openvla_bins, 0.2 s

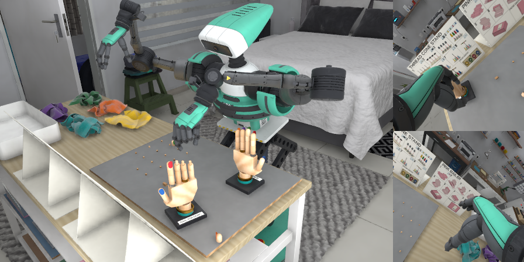R -315 -270 1325, 5 90 44, -72 34 -60, 96, tips 15 -12 123, 21 106 124, 4 106 125, -13 107 122, -28 104 102. L -28 41 1058, 7 90 43, 84 -29 47, 24, tips 15 -20 125, 15 -74 125, 6 -43 75, -10 -40 66, -22 -39 59. Base. Camera 1512, -6 -90 -44

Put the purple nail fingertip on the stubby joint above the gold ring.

128 128 128 128 128 128 255 128 128 128 128 128 128 128 128 128 128 128 128 128 128 128 130 131 143 130 153 142 64 128 128 128 128 128 128 128 128 128 128 128 128 128 128 128 128 128 128
